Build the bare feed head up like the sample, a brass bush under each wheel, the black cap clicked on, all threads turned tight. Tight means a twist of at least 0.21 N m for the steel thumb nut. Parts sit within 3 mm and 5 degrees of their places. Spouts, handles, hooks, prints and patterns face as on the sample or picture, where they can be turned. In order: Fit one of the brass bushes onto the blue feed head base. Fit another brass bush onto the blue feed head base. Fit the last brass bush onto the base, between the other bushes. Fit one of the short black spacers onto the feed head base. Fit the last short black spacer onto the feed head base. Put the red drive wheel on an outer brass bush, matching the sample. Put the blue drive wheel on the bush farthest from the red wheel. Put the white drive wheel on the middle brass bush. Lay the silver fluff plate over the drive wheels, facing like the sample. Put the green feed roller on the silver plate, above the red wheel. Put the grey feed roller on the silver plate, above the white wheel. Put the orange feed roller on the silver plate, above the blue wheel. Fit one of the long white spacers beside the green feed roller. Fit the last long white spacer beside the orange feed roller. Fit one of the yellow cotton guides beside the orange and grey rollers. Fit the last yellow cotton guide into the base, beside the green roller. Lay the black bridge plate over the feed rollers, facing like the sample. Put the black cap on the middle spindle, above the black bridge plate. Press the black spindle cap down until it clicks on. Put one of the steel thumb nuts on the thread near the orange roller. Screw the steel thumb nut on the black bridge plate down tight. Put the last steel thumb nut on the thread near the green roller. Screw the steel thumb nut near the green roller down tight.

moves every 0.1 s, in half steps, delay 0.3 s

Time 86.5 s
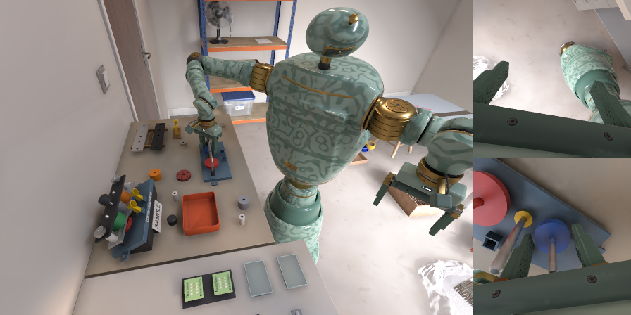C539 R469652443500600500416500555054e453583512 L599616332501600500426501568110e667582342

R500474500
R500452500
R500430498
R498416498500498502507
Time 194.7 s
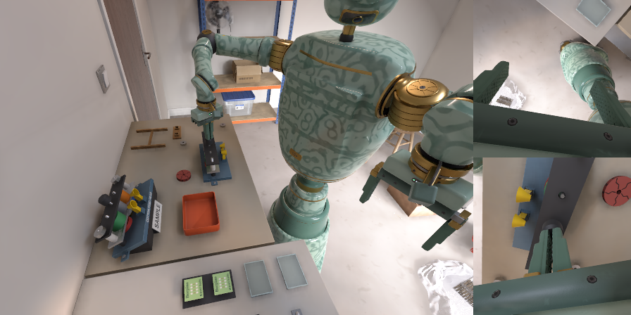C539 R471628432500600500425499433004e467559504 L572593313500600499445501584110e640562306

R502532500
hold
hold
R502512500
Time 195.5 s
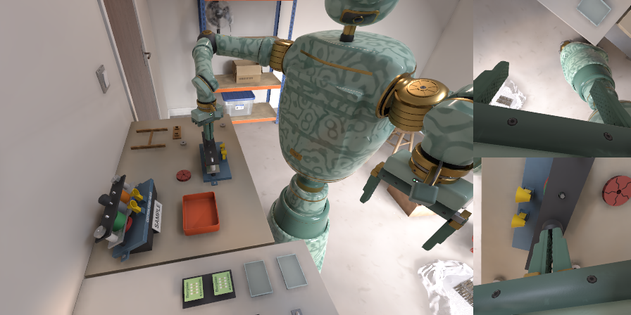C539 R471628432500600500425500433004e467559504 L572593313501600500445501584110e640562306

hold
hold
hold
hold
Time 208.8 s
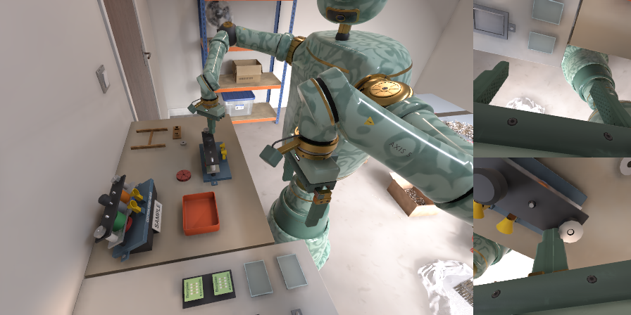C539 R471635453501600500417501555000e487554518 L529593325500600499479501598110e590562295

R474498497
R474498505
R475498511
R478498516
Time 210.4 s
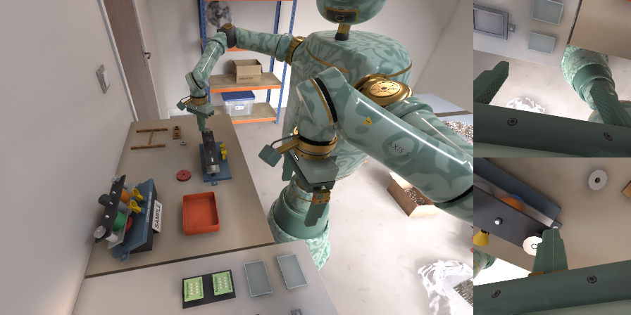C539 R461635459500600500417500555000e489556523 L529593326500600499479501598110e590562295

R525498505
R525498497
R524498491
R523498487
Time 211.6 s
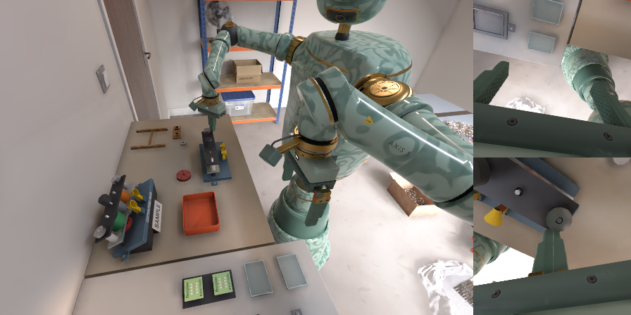C539 R473635458500600500417500555000e489554522 L529593326500600499479501598110e590562295

R483498482
R483498482
R481498484
R478498489
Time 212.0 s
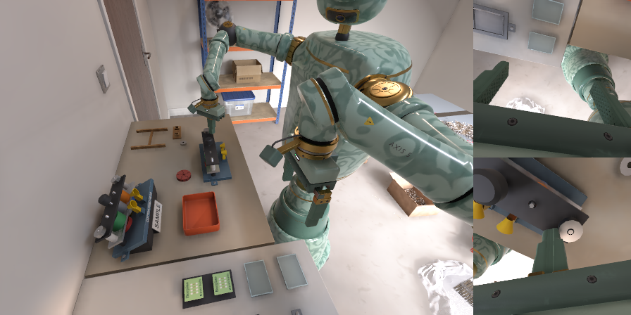C539 R471635453501600500417501555000e487554518 L529593325500600499479501598110e590562295

R476498497
R474498505
R475498511
R476498517
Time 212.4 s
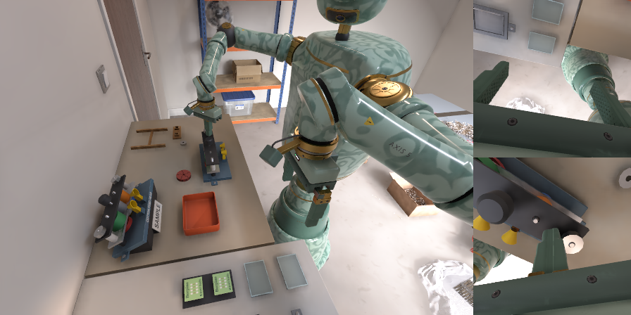C539 R468635449501600500417501555000e486554515 L529593325500600499479501598110e590562295

R480498518
R481498521
R485500521
R489500524
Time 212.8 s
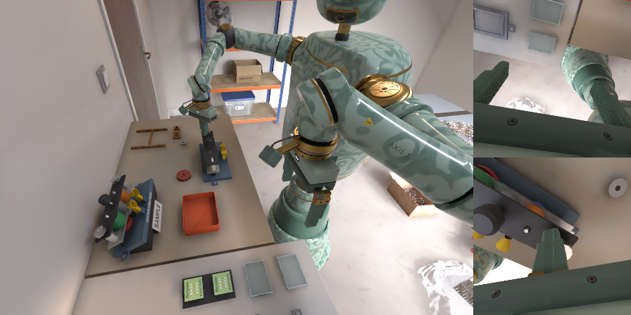C539 R463635451500600499417501555000e486555515 L529593325500600499479501598110e590562295

R494500527
R504500528
R513500525
R516500522
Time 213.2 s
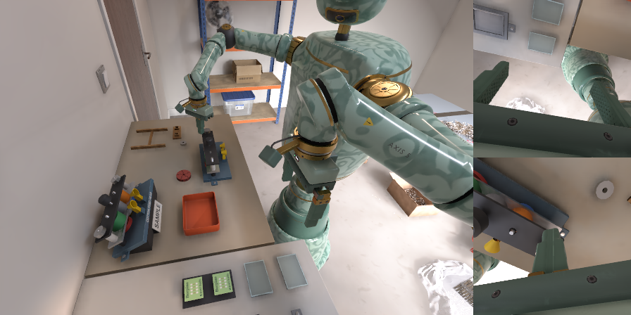C539 R459635454500600499417500555000e487556518 L529593325500600499479501598110e590562295

R516500520
R518500520
R521498519
R524498513
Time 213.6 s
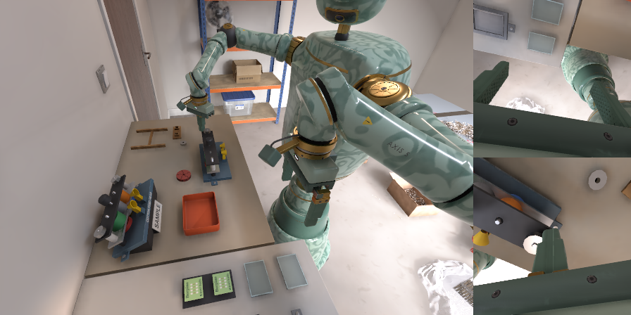C539 R461635459499600500417500555000e489555522 L529593326500600499479501598110e590562295

R525498505
R525498497
R524498493
R522498490
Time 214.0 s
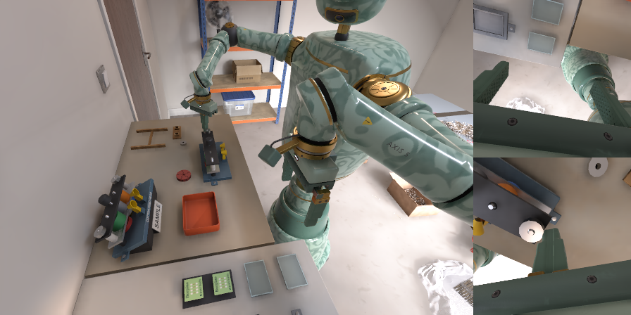C539 R464635463499600500417500555000e491555526 L529593326500600499479501598110e590562295

R514498493
hold
hold
hold
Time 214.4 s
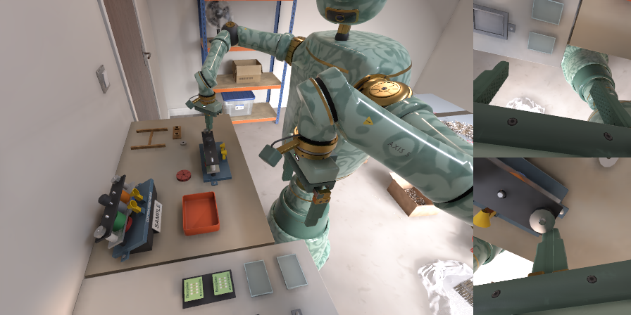C539 R469635461500600500417500555000e491555526 L529593326500600499479501598110e590562295

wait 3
R498500500
hold
hold
R500498498500500500537
hold
hold
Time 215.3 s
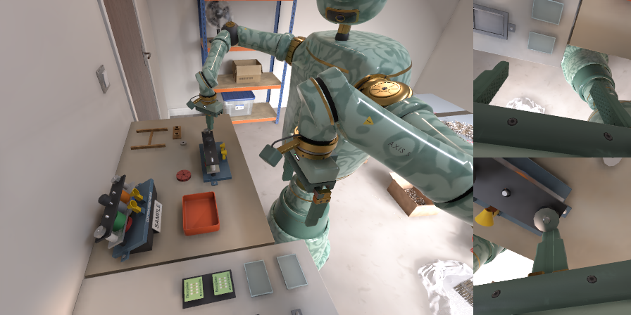C539 R469635461500600500417500555000e491555526 L529593326500600499479501598110e590562295

hold
R500500500
R494500491
R486500481
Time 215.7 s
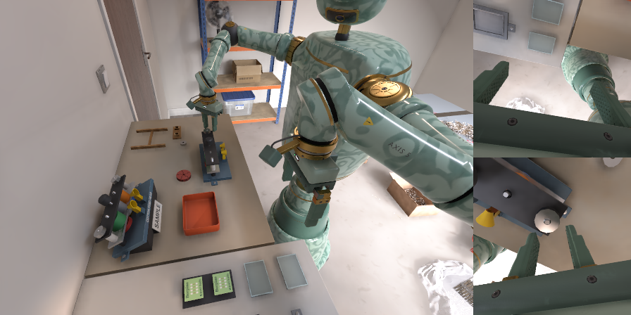C539 R469635461500600500417500555037e490554525 L529593325500600499479501598110e590562295

R485500476
R488500479500496500500
R492500488500476500500
R498498498500450500500
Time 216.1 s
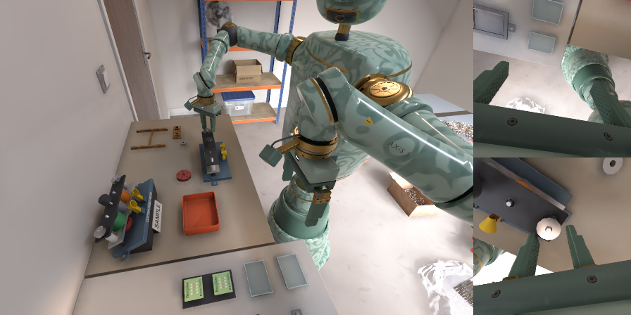C539 R467635458500600500417500555037e489555522 L529593325500600499479501598110e590562295

R500498500500424500500
R500500500498404500500
R500500500498396500500
R500500500500394500500e501514504
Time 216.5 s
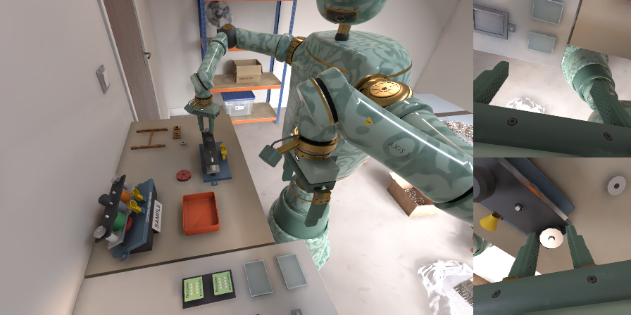C539 R466635456500600500403500524037e488557521 L529593326500600499479501598110e590562295

R502500500500394500500
R502500500500394500500
R500498500500394500500
R500498500500394500500
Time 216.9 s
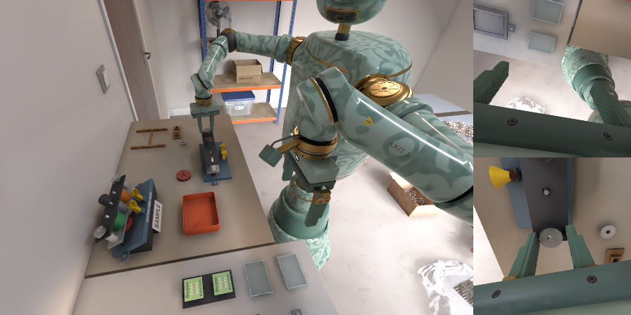C539 R466635456500600500414500449037e489561522 L529593326500600499479501598110e590562295

R500500500500394498500
R502500500500394498500
R502500500498394500500
R500500502498398500500
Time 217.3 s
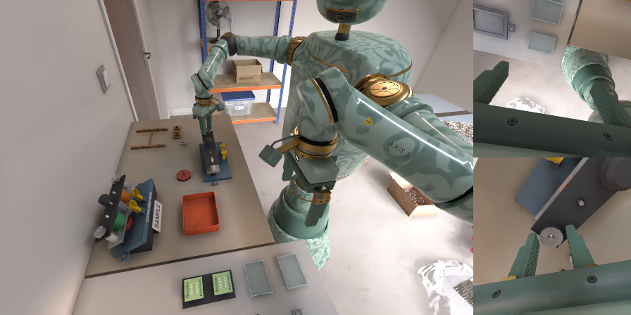C539 R466635456500600500476500403037e489566523 L529593326500600499479501598110e590562295

R500500500500414500500
R500500500500434500500
R502498500500464500500
R502500500500488500500
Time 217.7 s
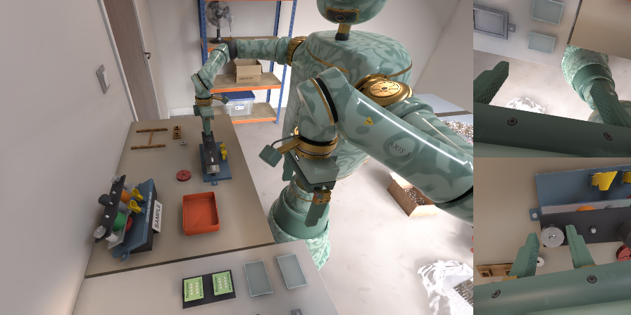C539 R466635456500600500546500411037e490570524 L529593326500600499479501598110e590562295

hold
R500500500500500500480
hold
R500498500
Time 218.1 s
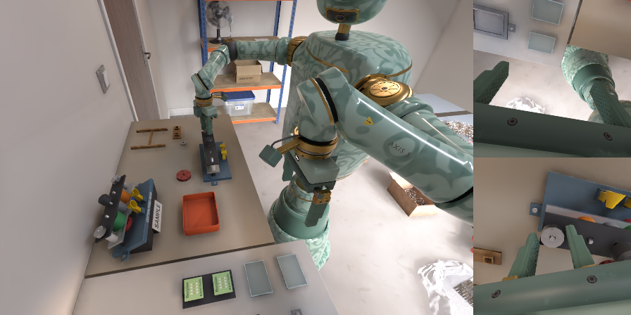C539 R466635456500600500561500420037e490571524 L529593326500600499479501598110e590562295

hold
R500498500500504500500
R500498500500524500500
R500498500500550500500
R500498500500576500500e497480497
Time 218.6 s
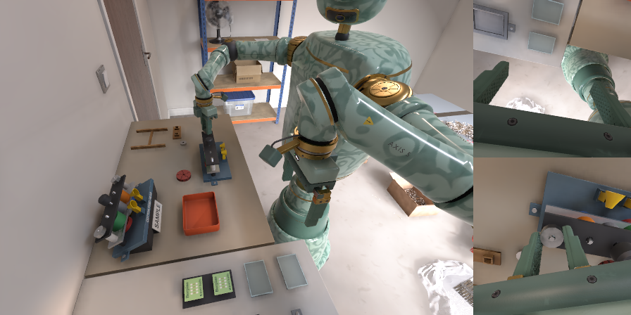C539 R466635456500600500560500420029e490571524 L529593326500600499479501598110e590562295

R500498500500596500500
R500498500500604500500
R500498500502606502500
R500498500502606502500
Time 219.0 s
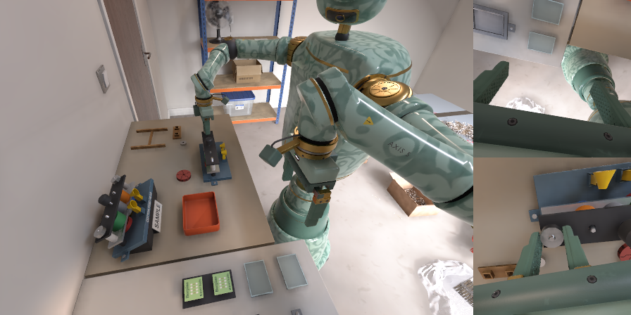C539 R466635456500600500512500401029e489568524 L529593326500600499479501598110e590562295

R500498500502606500500
R500498500500606500500
R500498500500606500500e499474496
R500498500502606500500
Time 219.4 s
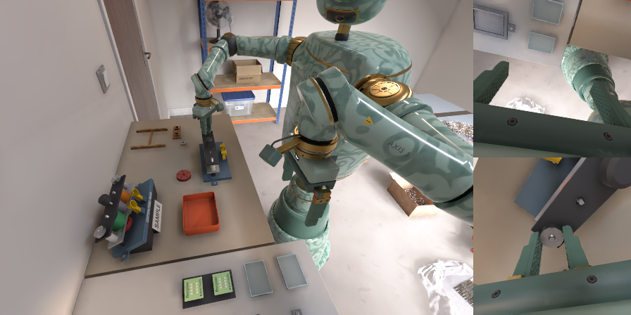C539 R466635456500600500438500421029e489564523 L529593326500600499479501598110e590562295

R500498500502606500500
R500498500502606502500
R498498500500606502500
R498498500500606502500
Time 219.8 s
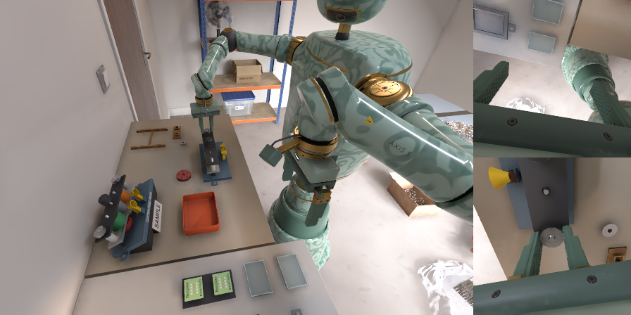C539 R466635456500600500401500488029e488559522 L529593326500600499479501598110e590562295

R498498500500606502500e498474489
R498498500502608500500
R500498500502608500500
R500496502500608502500
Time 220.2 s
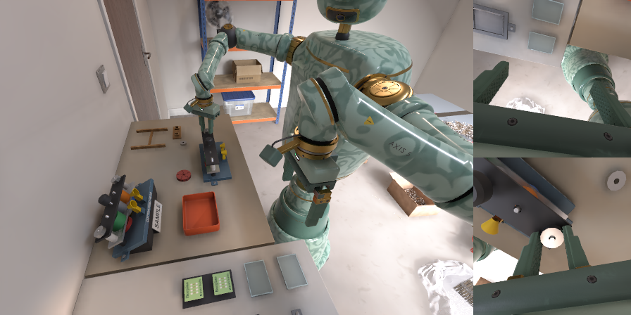C539 R466635456500600500421500562029e488554520 L529593326500600499479501598110e590562295

R500496502500608502500
R500498502502608502500
R500498500502606500500e499488494
R502498500500590500500
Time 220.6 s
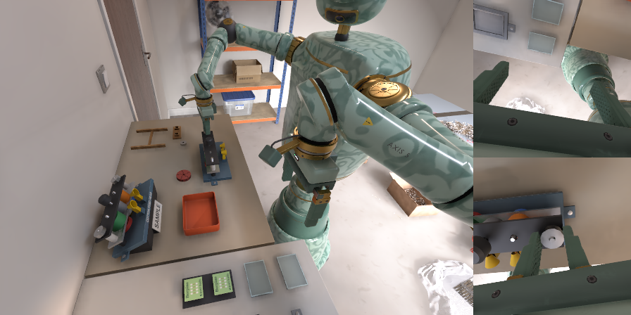C539 R466635456500600499487501599030e488549518 L529593326500600499479501598110e590563295

R502498500500566500500
R500498500502538500500
hold
R500498500500504500500
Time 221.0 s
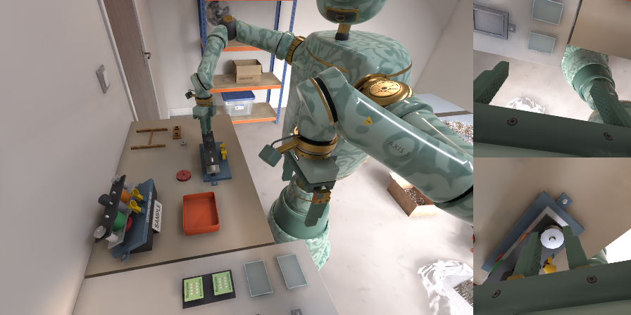C539 R466635456500600500549500587030e488547517 L529593326500600499479501598110e590562295

hold
R500498500500502500510
R500498500500502502509
R500498500500500500500
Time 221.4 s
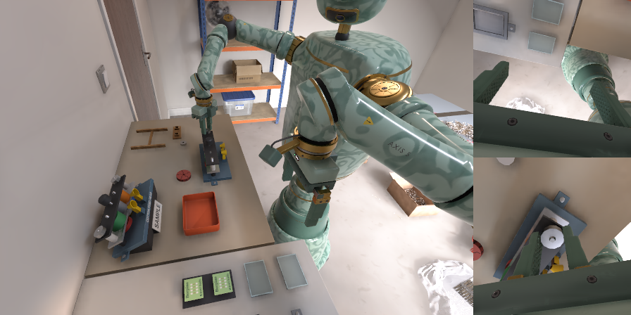C539 R466635456500600500554500584029e488546516 L529593326500600499479501598110e590562295

R487488503500496500503
R470480506500490500510
R440490512500484500500
R413510516500478500504
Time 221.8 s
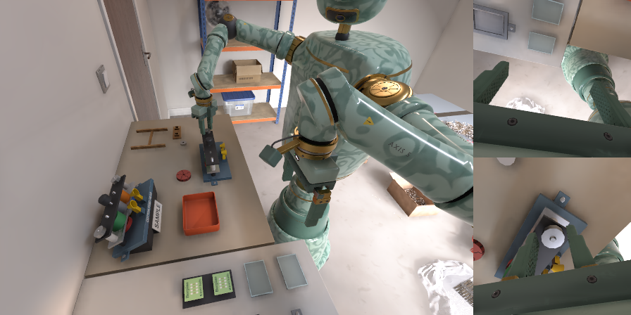C539 R465634456500600500553500585039e488546516 L529593326500600499479501598110e590562295

R400522517500476500500
R402528518500476500500
R423544514500482502500
R448558511500488502500
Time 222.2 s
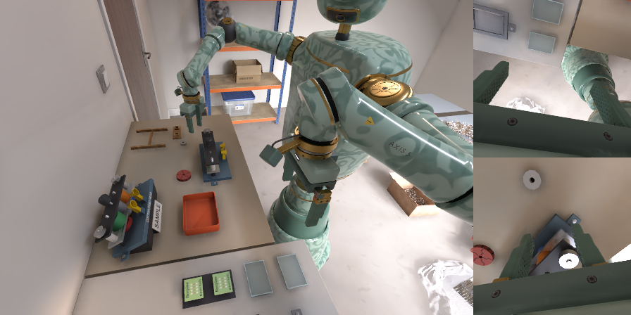C539 R448635459501600500541500591052e486552514 L529593326500600499479501598110e590562295

R474558507
R491546502502498502500
R500526500
R502508500
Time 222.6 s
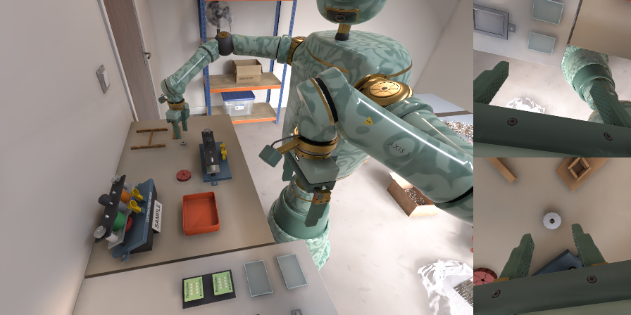C539 R436645461501600500532500595052e484563508 L529593326500600499479501598110e590562295

hold
hold
R502514500500500500491
R506528501500500500488
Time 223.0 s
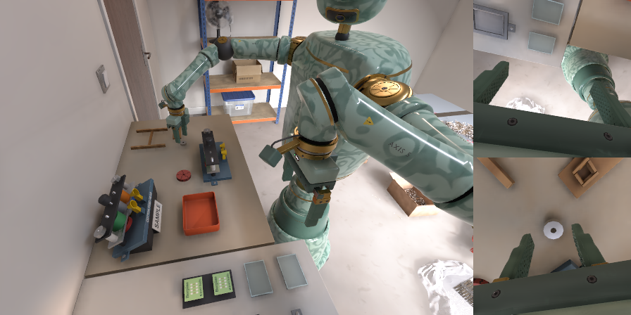C539 R436649461500600500531500595052e484565507 L529593326500600499479501598110e590562295

R506532499
R504528501
R502522500
R500514500
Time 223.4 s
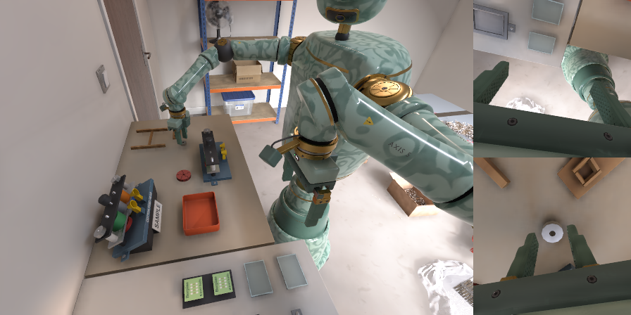C539 R436653461500600500532500595040e484568506 L529593326500600499479501598110e590562295

hold
hold
R502498500500500500478
hold
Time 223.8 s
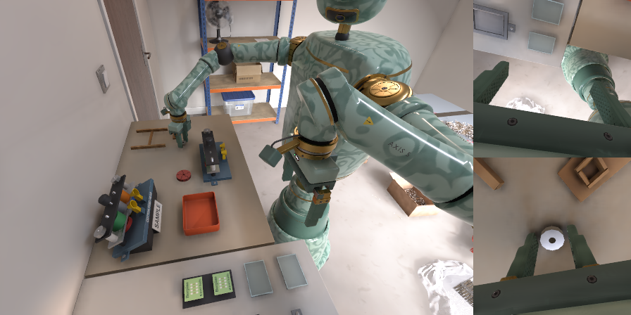C539 R436657461500600500532500595040e484570506 L529593326500600499479501598110e590562295

hold
hold
R500496500500498500500
R500476498500494500500
